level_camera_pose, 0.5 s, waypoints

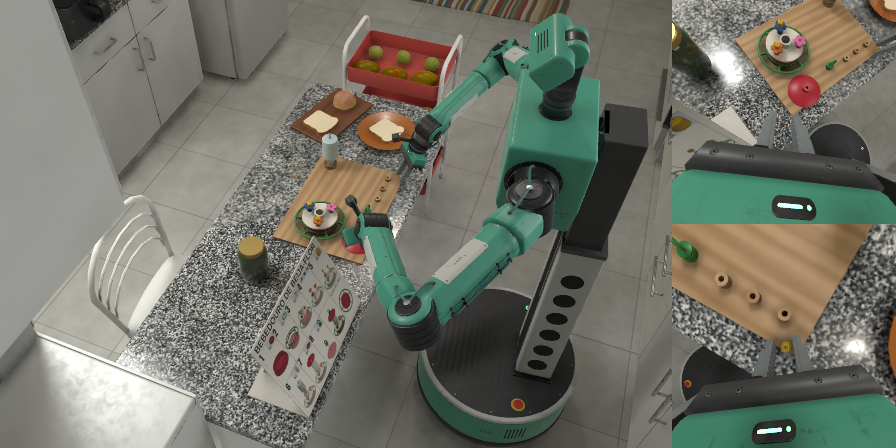R 204 1619 1647, -39 92 -11, -28 -1 96, 25. L 33 1447 1220, -21 82 53, 92 -1 38, 22. Base. Camera 1647, -1 75 66, 100 1 0
R551905662461592489472499596025 L508862555479582553592499538022 B500500500

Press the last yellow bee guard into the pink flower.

R551904662461592489472499596010
